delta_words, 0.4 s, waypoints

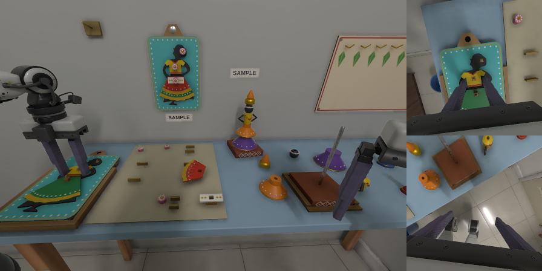R 294 240 152, 0 100 0, 81 0 -59, 128. L -386 304 384, 0 100 0, 100 0 4, 50. Base. Head 36 26. Camera 334, 0 44 90, 100 0 0

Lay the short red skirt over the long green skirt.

R right 0 L right 6 up 36 tipaway 0 B500500500
